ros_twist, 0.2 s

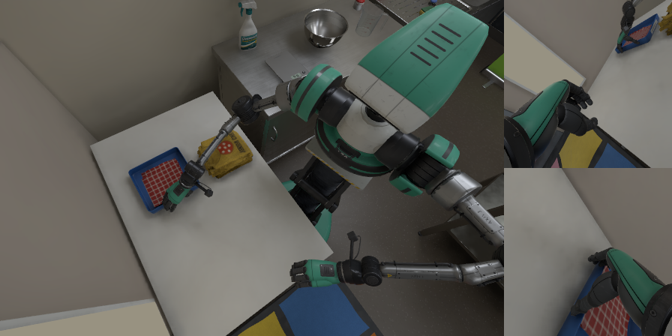R 566 -407 853, 0 -18 -98, 100 -2 0, 96, tips 15 -12 123, 21 104 125, 4 106 125, -13 107 121, -28 104 102. L 469 140 1042, 31 -19 -93, -57 75 -34, 27, tips 15 -25 124, 21 -68 126, 4 -68 125, -13 -69 122, -28 -70 109. Base. Camera 639 19 1916, -35 -26 -90, -68 74 5

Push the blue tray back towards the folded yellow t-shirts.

right_twist: {linear: {x: -0.029, y: -0.116, z: 0.002}, angular: {x: 0.00, y: 0.00, z: -0.02}}
right_gripper: {position: 0.096}
right_thumb: {thumb_x: 0.000, thumb_y: 0.000, thumb_z: 0.000}
right_index: {index_x: 0.000, index_y: 0.000, index_z: 0.000}
right_middle: {middle_x: 0.000, middle_y: 0.000, middle_z: 0.000}
right_ring: {ring_x: 0.000, ring_y: 0.000, ring_z: 0.000}
right_little: {little_x: 0.000, little_y: 0.000, little_z: 0.000}
left_twist: {linear: {x: 0.000, y: 0.000, z: 0.000}, angular: {x: 0.00, y: 0.00, z: 0.00}}
left_gripper: {position: 0.027}
left_thumb: {thumb_x: 0.000, thumb_y: 0.000, thumb_z: 0.000}
left_index: {index_x: 0.000, index_y: 0.000, index_z: 0.000}
left_middle: {middle_x: 0.000, middle_y: 0.000, middle_z: 0.000}
left_ring: {ring_x: 0.000, ring_y: 0.000, ring_z: 0.000}
left_little: {little_x: 0.000, little_y: 0.000, little_z: 0.000}
cmd_vel: {linear: {x: 0.000, y: 0.000}, angular: {z: 0.00}}
